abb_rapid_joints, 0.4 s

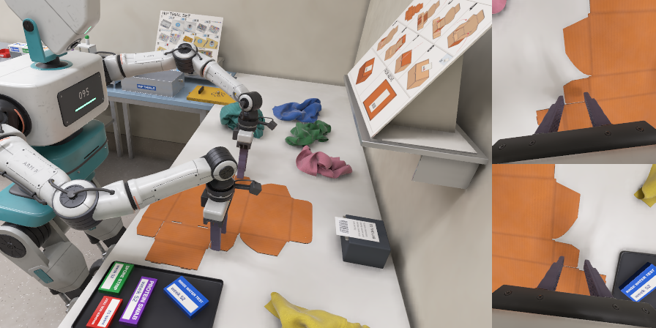R joints 73 22 -60 63 -109 99 -143, 587 -162 39, -1 11 -99, -4 -99 -11, 50. L joints 103 22 -123 60 -58 71 -149, 589 181 39, -3 -10 -99, 4 -99 10, 50. Torso joints 315. Base. Camera 717 -814 695, -10 84 -53, 98 16 8
T_ROB_R: MoveAbsJ [72.9,22.0,-60.5,62.8,-109.3,98.9,-142.8], vmax, fine, tool0;
T_ROB_R: g_MoveTo 49.7;
T_ROB_L: MoveAbsJ [103.3,21.7,-123.1,60.3,-58.2,71.3,-148.7], vmax, fine, tool0;
T_ROB_L: g_MoveTo 50.0;
Set_torso [314.8];
Set_base [0.0,0.0,0.0];

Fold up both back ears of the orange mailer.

T_ROB_R: MoveAbsJ [73.1,19.7,-62.4,60.7,-111.4,97.8,-144.0], vmax, fine, tool0;
T_ROB_L: MoveAbsJ [101.7,22.5,-121.2,61.2,-63.2,70.9,-149.5], vmax, fine, tool0;
